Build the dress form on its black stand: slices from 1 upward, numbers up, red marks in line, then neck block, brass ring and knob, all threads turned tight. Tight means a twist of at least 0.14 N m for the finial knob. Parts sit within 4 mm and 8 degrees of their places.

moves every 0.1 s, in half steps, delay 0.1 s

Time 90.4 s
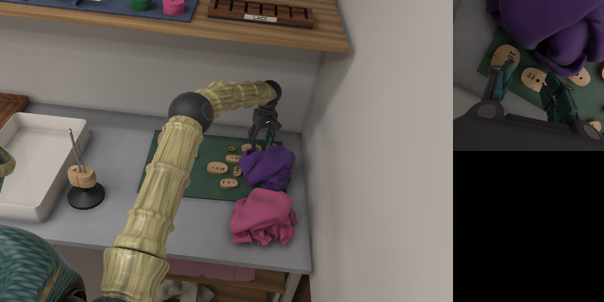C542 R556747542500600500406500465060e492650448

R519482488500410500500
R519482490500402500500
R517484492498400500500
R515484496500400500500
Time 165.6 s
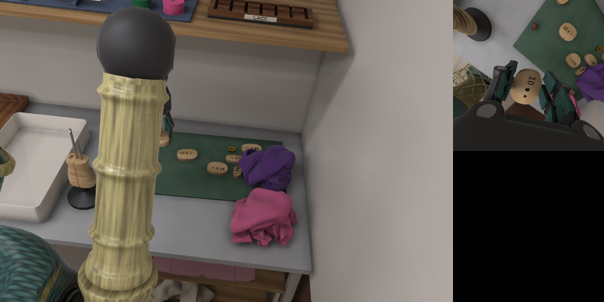C542 R461693481501600500590499543052e476571382

R382470458498408502500
R384470463498412502500
R387472469498420502500
R392474478498436502500
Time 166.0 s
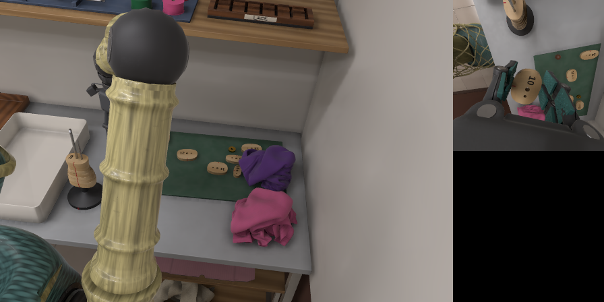C542 R436686473502600500543500590052e480569378

R405478487500460502500
R426484498500480502500
R451490502
R475496503
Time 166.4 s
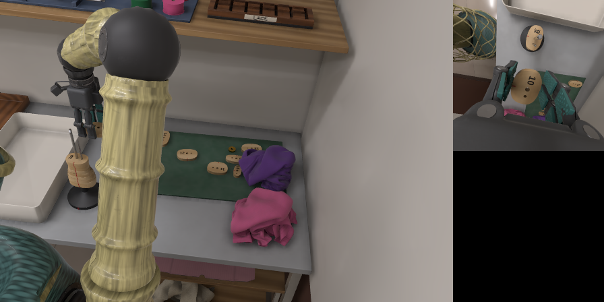C542 R418682470502600500518500598052e477570381

R490498503500500502500
hold
R500498500
hold
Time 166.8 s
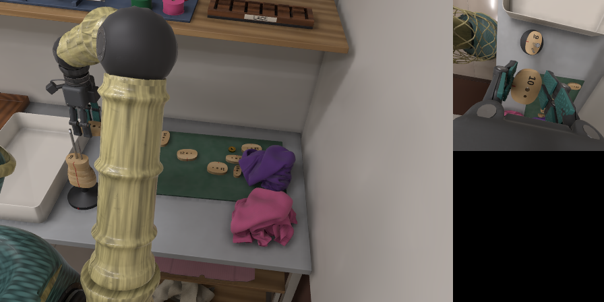C542 R416682471501600499518501598052e476571382

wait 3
R496500502
R488500501
R471500503
R455500505
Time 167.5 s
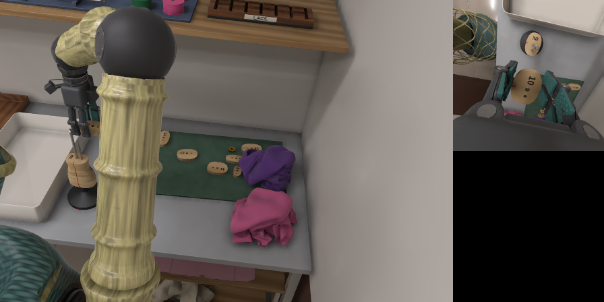C542 R414682471501600499518501598052e475571382

R441500507
R433500506
R441500505
R457502505
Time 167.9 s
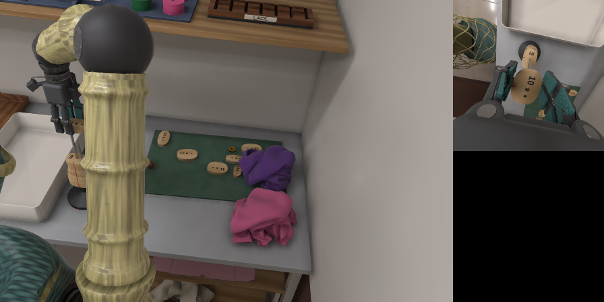C542 R401682473501600499518501598052e466572386

R476506501
R490510501
R498512500
R500514500
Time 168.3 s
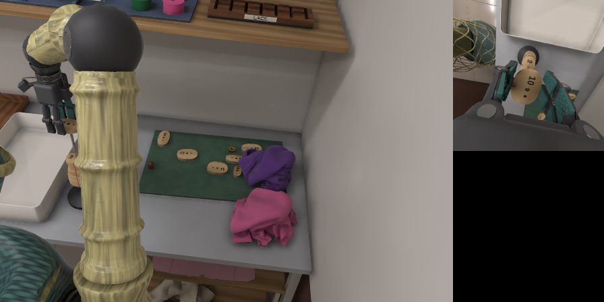C542 R396684473501600499518501598052e462573388

R500514500
R500512500
R500510500
R500506500
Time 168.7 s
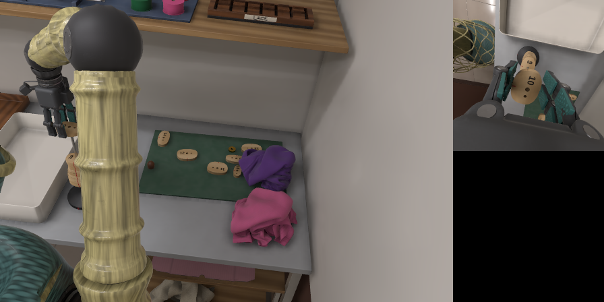C542 R396686473501600499518501598052e461574389

R500504498
hold
hold
hold
hold
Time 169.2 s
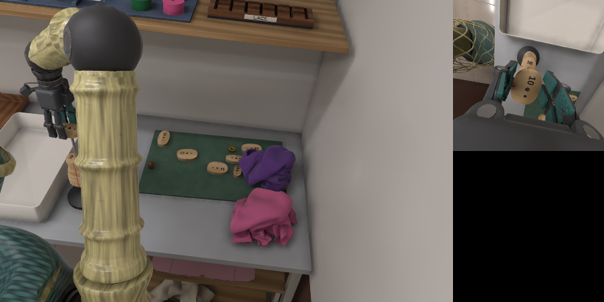C542 R396687473501600499518500598052e461574389

R498504500500500500508
R498510500
R500526500
R500538500
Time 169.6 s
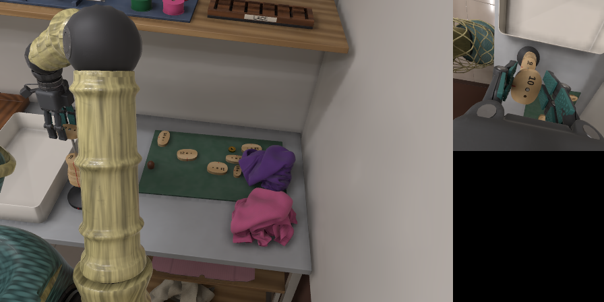C542 R396689473501600499518501598052e461574390

R500542500502500504500
R500538500503500510500
R504534498505500525500
R504530498505500541500
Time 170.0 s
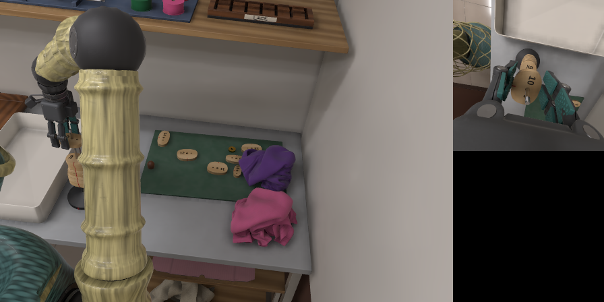C542 R396698473495600501518500598052e462576393

R508526499506500549500
R508524499508500549500
R506524499508500549500
R506524499506500549500
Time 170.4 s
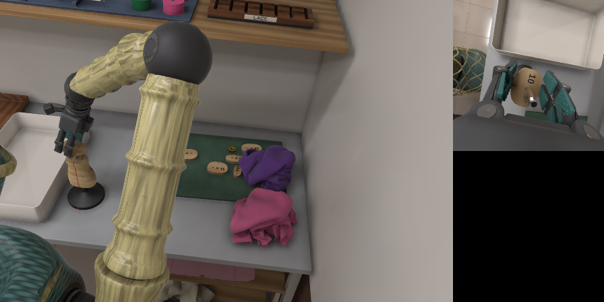C542 R398704473461592507518500598052e489583399

R508528499507500547500
R508530499507500543500
R504526498505500531500
R502520498502500516500
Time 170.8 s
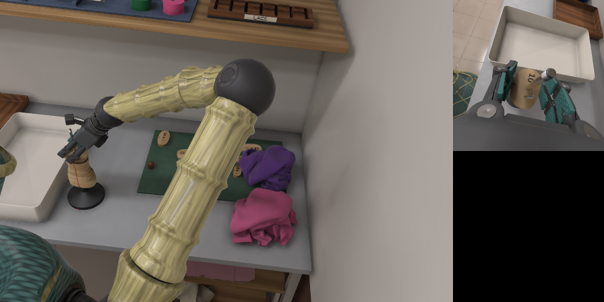C542 R399710473434574511517501598052e520602408

R500514500
R498508500
hold
hold
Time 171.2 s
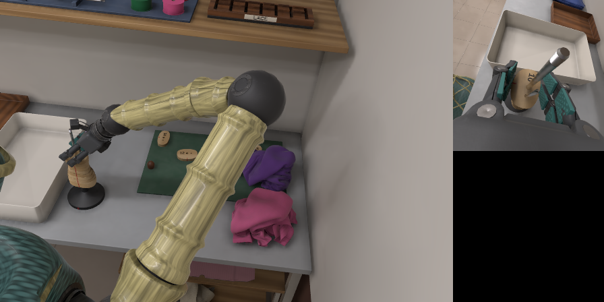C542 R399713473431571512517501598052e526610411

hold
Re509512505
Re521526508
Re525532509
Re527536509
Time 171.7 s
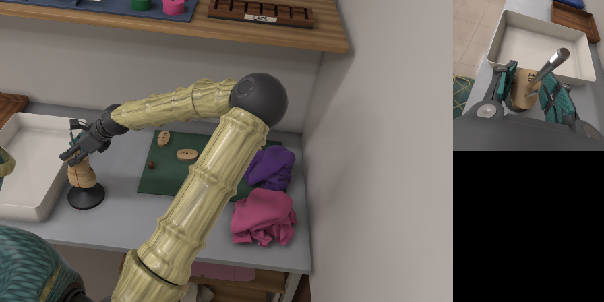C542 R399713473431571512517501598052e529612412

Re529540511
Re527540511
Re529542511
R498500500500498502517e529546511
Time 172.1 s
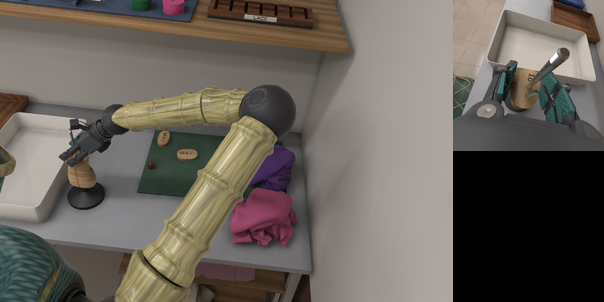C542 R399713473431572512517501598052e534620414

Re517532508
R500500500500500500500
hold
hold
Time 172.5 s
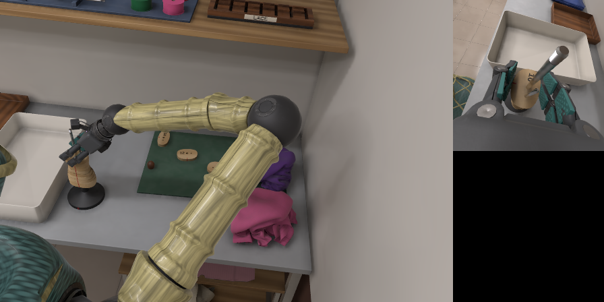C542 R400713473431571511517501599052e538626415

hold
hold
R498500500
hold
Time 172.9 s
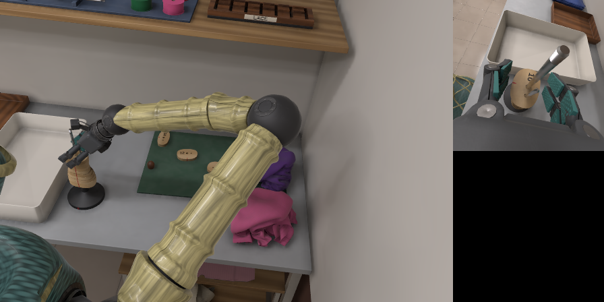C542 R400713473431571511517501599069e538626415

hold
hold
R502496498500500498500
R508488497498500496500
R525474495497500490500
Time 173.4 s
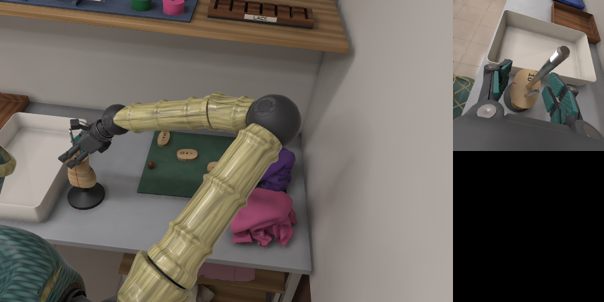C542 R400713473431572511517501599069e538625415

R541460495498500482500
R559444495497500473500e506446450
R575434498495502469500e509442443
R590434508493514469500e502430432
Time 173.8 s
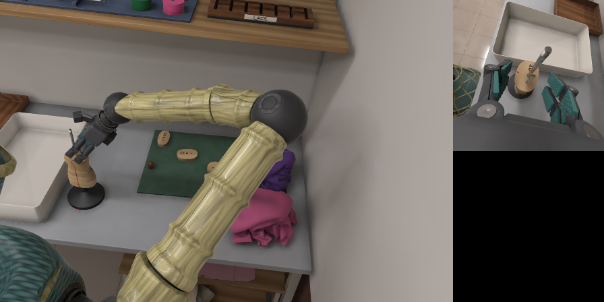C542 R408705472441580510517500599069e539617407

R599438515491528469500e491420424
R604448526491550473500e479416419
R611456537492570479500e479424421
R614468543493580487500e476432427
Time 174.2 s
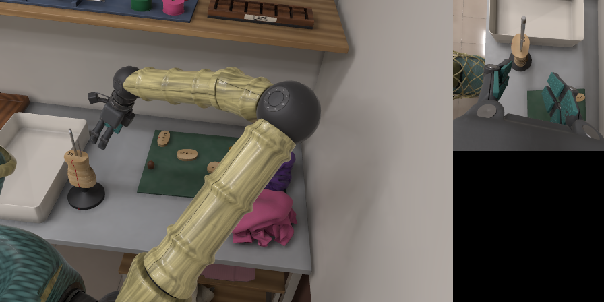C542 R430692475461591515538501592069e538602391

R619480550497584494500e465432434
R619492554498586498500
R618500556500588498500
R620510558500588498500
